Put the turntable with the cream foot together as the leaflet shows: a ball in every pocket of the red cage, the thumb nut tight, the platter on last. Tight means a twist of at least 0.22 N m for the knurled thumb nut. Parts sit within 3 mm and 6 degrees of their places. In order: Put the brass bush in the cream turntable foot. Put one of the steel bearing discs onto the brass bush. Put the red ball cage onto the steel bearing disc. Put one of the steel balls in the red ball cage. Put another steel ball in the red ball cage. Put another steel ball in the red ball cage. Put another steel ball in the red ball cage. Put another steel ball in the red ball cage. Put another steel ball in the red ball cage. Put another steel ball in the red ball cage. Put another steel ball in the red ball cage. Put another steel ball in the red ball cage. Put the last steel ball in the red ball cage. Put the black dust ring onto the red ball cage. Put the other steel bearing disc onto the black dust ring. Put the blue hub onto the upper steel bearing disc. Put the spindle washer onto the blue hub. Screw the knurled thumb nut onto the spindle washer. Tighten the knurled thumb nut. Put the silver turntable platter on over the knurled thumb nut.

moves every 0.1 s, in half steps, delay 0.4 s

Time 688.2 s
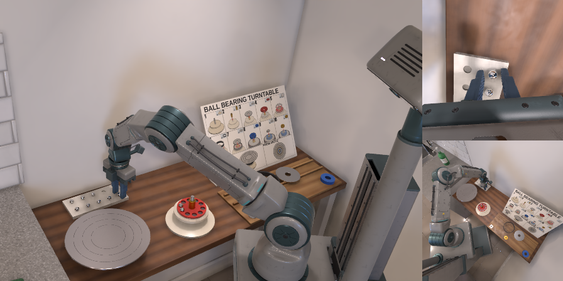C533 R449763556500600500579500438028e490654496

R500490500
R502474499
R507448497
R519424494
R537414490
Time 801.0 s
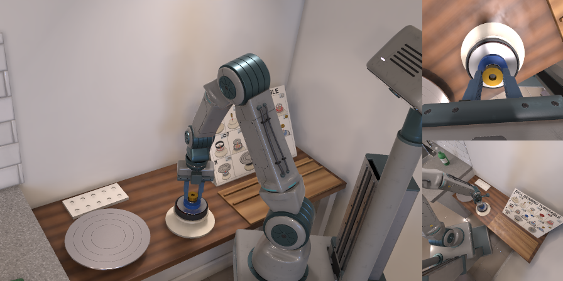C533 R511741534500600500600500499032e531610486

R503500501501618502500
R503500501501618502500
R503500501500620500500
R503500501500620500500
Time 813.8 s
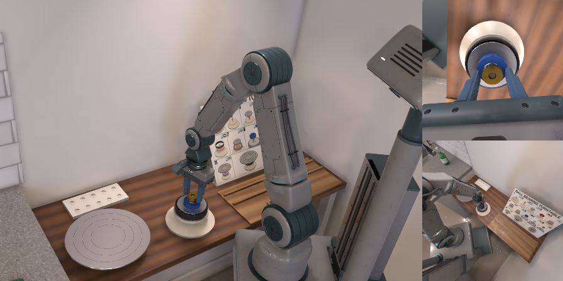C533 R511741534499600500410500543042e547609500

R500500500500430500500
R499500498500472500500
R500500500
R500500500500500500500
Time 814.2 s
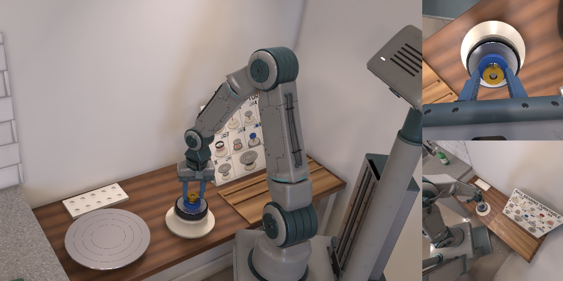C533 R511741534500600500404500471042e550609503

R500500500500500500479
hold
hold
hold
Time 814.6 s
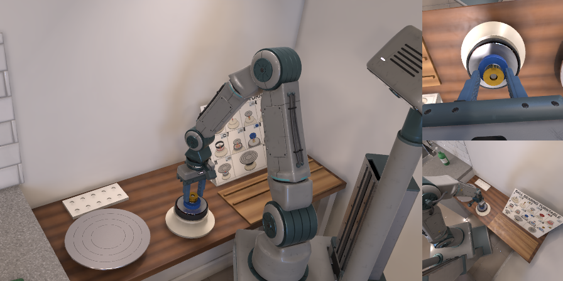C533 R511741534500600500418500443042e551609504

R503500501500508500500
R503500501500548500500
R503500501500590500500
R503500501500612500500
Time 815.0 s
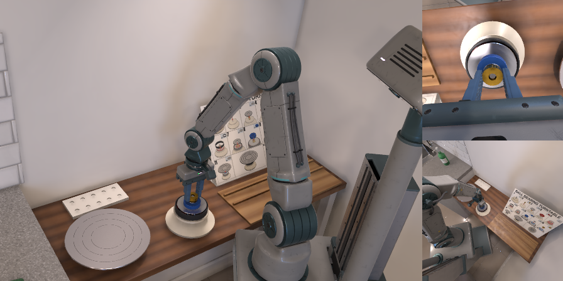C533 R511741534500600500418500442032e551609504

R503500501498618501500
R503500501499618503500
R503500501499618503500
R503500501501618502500
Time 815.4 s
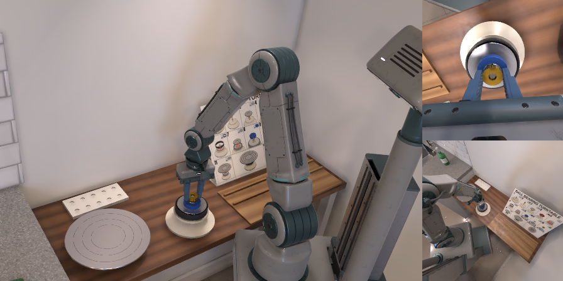C533 R511741534500600500402500480032e548609501

R503500501501618502500
R501500502501618502500
R501500502501618502500
R501500502501618502500
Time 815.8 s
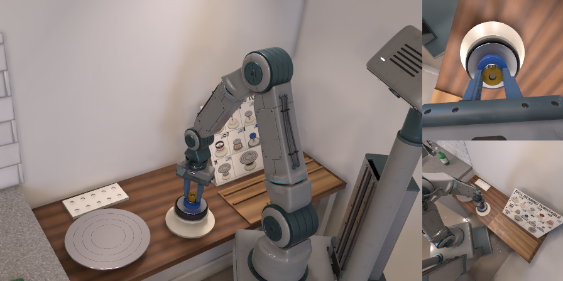C533 R511741534500600500419500559032e544609498

R501500502501618502500
R501500502501618502500
R501500502501618502500
R501500502501616502500
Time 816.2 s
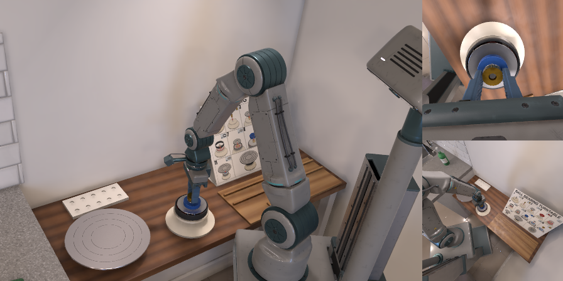C533 R511741533500600500479500598032e541609495

R501500502501616502500
R501498502501618502500
R501498502499618503500
R501498502499616503500
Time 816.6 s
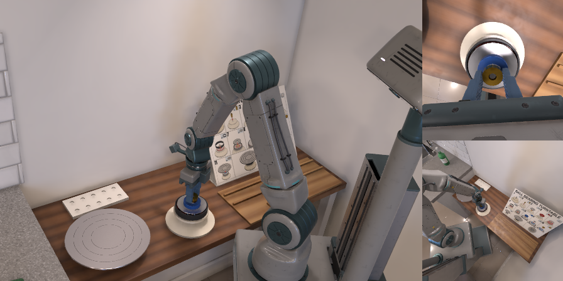C533 R511741533500600500567500575032e535610490

R501498502501616502500e466510473
R503500501501616502500
R503500501501618502500
R503500501501618502500
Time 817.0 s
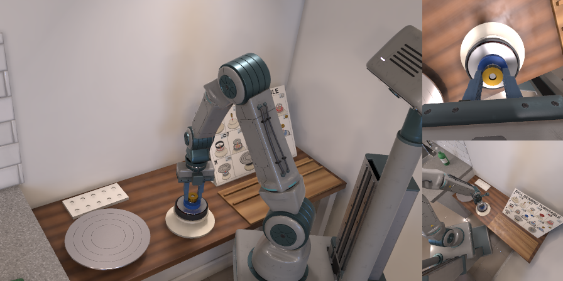C533 R511741533501600500599499511032e531611486

R503500501501616502500
R503500501501616502500
R503500501501616502500
R503500501501618502500
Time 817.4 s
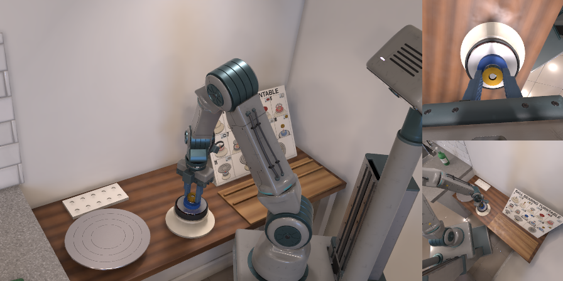C533 R511742533501600500575499434032e524613481

R503498501500618500500
R503498501500616500500
R503498501500612500500
R503498501500598500500
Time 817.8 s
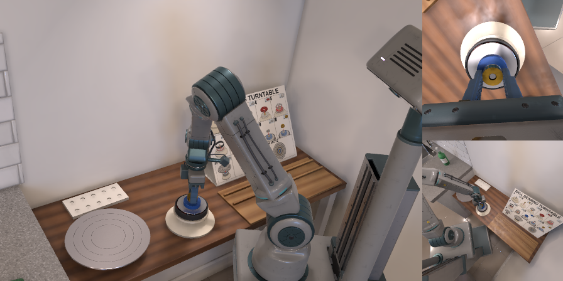C533 R511742534500600499503499400032e517617476

R503498501500578500500
R503498501500558500500
R502498499500542500500
R502498499500524500500
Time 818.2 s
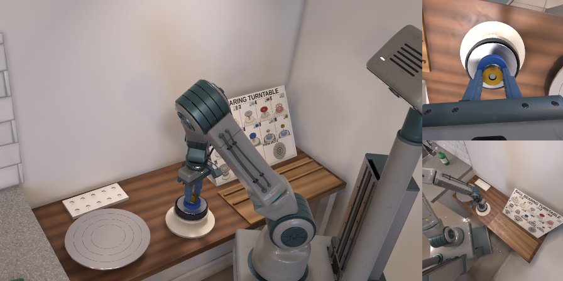C533 R511742534500600500428500430032e508623469

hold
hold
R503498501500502500512
hold
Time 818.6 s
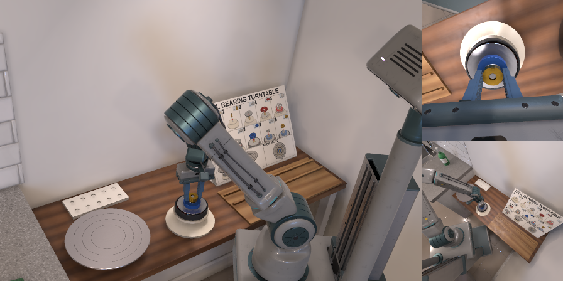C533 R511742534500600500405500469032e503627466

hold
hold
R497498499
R499478498
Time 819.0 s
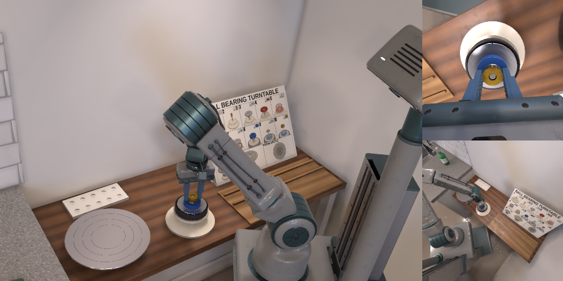C533 R511742534500600500404500471037e503627466

R500456500500494500500
R502432499500466500500e541464475
R499420498500436500500
R494420487500416500500
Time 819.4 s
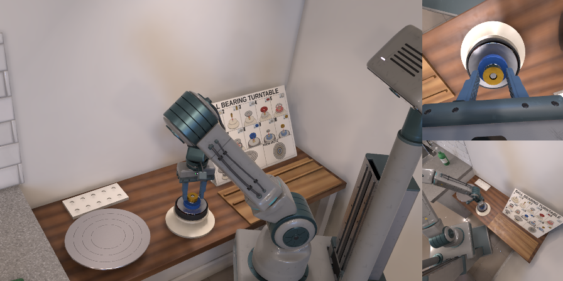C533 R511741534500600500404500471044e503627466

R489428474500406500500
R478446455499404498500
R470460443499410498500
R470472443499436498500
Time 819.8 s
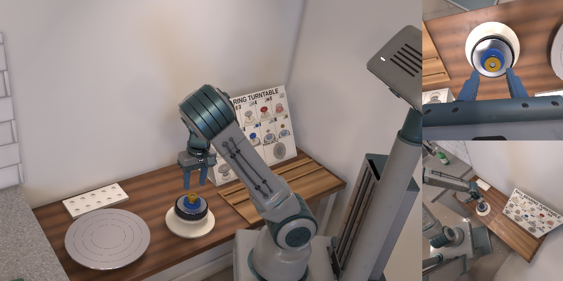C533 R511725533500600500422500438044e516617460

R478480455500466500500
R487490475500488500500
hold
R500500500
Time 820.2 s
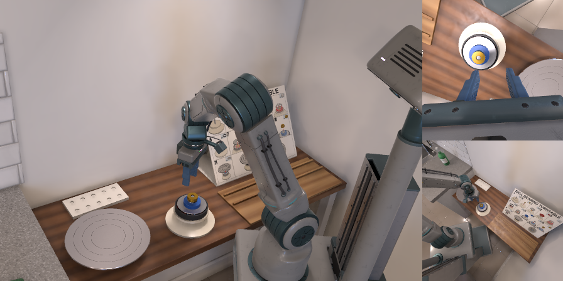C533 R506716524500600500468500405044e529609455

hold
hold
R499500498499496498500
R498504495504488494500
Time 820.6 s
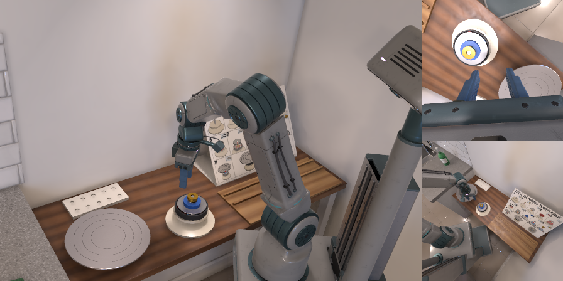C533 R504714520500600500477500403044e535607452

R495508489508476488500
R492512482511464480500
R489516481514452472500
R486518478518440466500
R480518474521428458500e460544424
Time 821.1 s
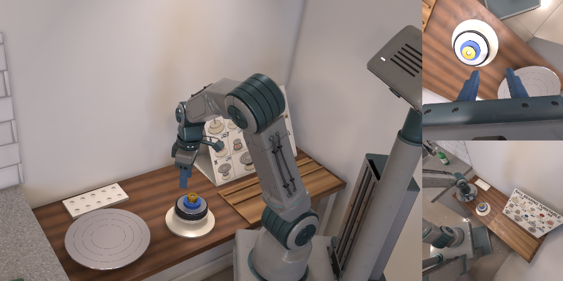C533 R504714519502600501480501402044e534607452

R475518469523418453500e459556409
R470518467524412446500e464564400
R465516465523406439500e475572395
R459514461525402432500
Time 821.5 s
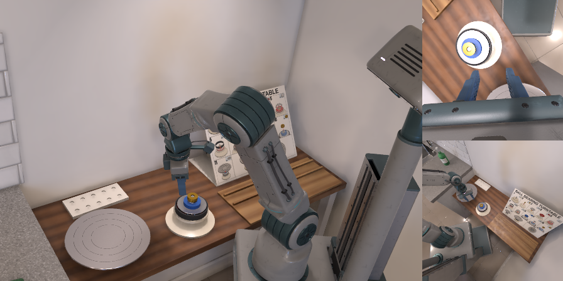C533 R502717515518597514514511402044e528612443

R449514455527402427500
R444516448529402423500e508598385
R439520442532406420500e521606385
R438524434534410419500e534610393
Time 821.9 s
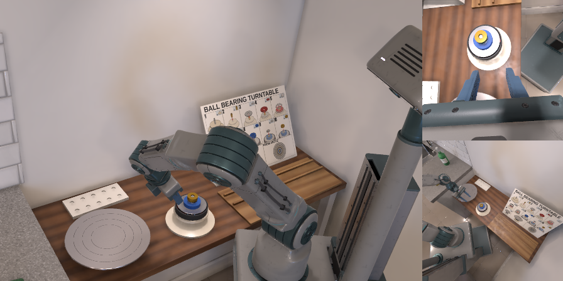C533 R495721508535579550579505438044e521629418

R439528426537416420500e545610404
R442532423538422422500e554606415
R448538422539430426500e556602429
R456542425539438430500e557598442
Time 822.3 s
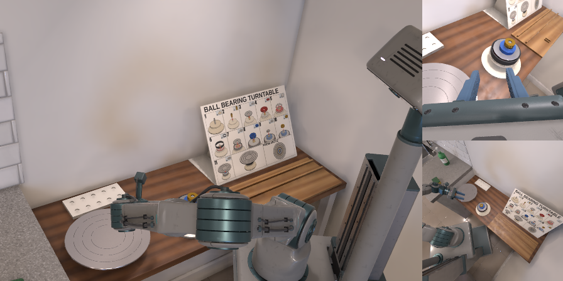C533 R485724499526551582594467491044e523644400

R464544429538446437500e558590452
R473542433535454445500e557580461
R480538445531464456500e549568472
R486532458526472464500
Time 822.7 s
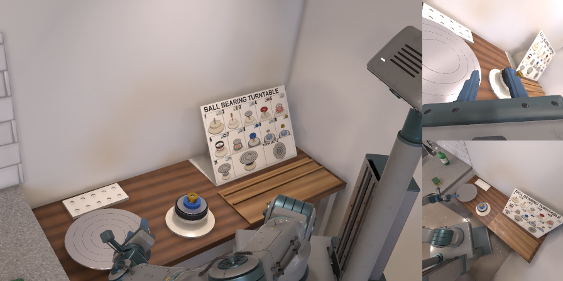C533 R473731483494520598556420520044e533666383

R491526469519480474500
R494516481512486484500
R499506492
R499502498
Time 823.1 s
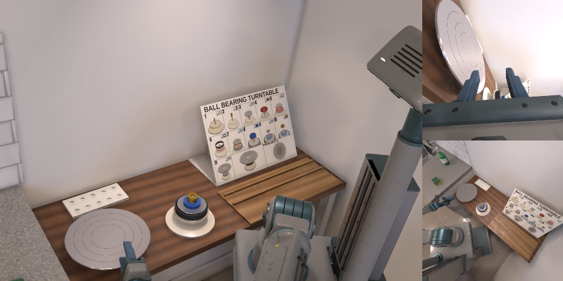C533 R467739470466504594514401509044e544682374

hold
hold
R500520504500500500486
R502540510
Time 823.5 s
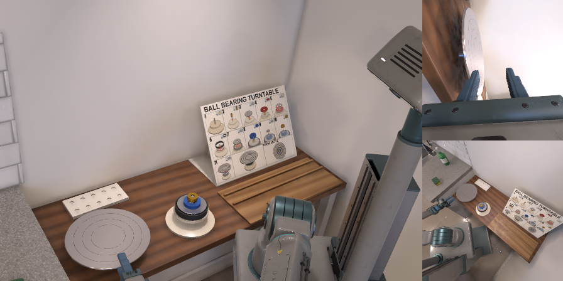C533 R466743465456500590500400500044e548688373

R501554517
R497554523
R487540539
R475520553
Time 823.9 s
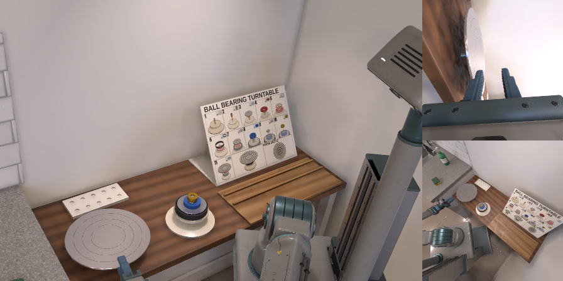C533 R466746466457500590500400500030e548689373

R472506561
R474500555
R481500541
R488500527
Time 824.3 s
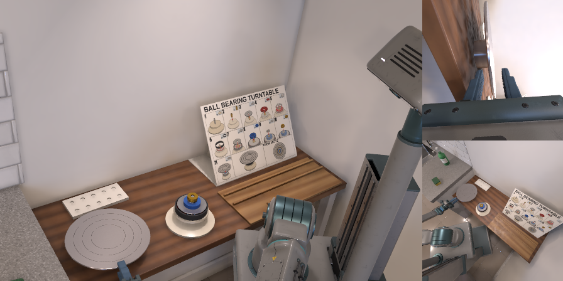C533 R464755472457500590500400500030e544700374

R493500514
hold
hold
hold
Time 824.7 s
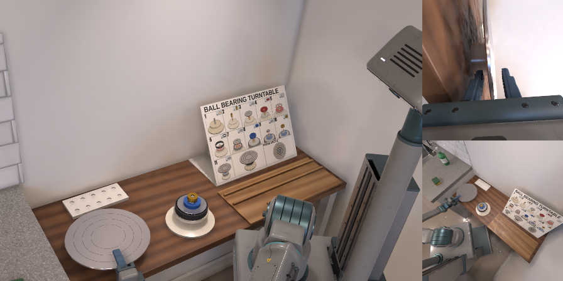C533 R459755482457500590500400500030e537706377

R500500500500500500470
hold
hold
hold
R500492500
